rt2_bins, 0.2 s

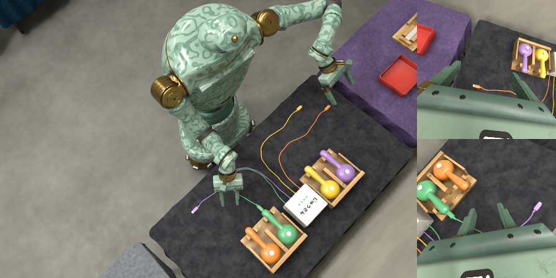R 548 -296 100, 54 -35 -77, -56 -83 -1, 46. L 502 332 199, 69 13 -71, 18 -98 -1, 110. Base. Camera 757 -466 1518, -31 18 -93, 62 78 -6

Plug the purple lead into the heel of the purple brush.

0 117 113 129 129 127 98 140 128 128 128 128 128 128 0 128 128 128
